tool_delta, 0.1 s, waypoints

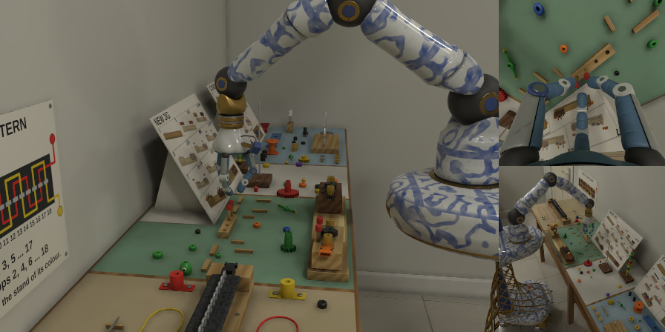R -43 403 1228, 0 100 0, -99 0 -16, 21, tips 0 -19 146, 16 9 147, -16 10 146. Base. Camera 503, 0 27 96, 100 1 0

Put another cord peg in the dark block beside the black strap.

R502505510500500500499t500501500i500500500m500500500 B500500500
